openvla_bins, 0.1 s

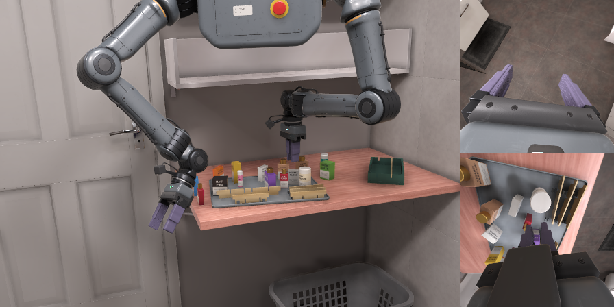R 227 14 1520, 5 97 25, 42 21 -88, 18. L -190 201 1169, -39 86 -32, -54 7 84, 94. Base. Camera 536, -4 -97 -25

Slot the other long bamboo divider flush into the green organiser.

110 130 123 128 136 131 49 128 128 128 128 128 128 255 128 128 128
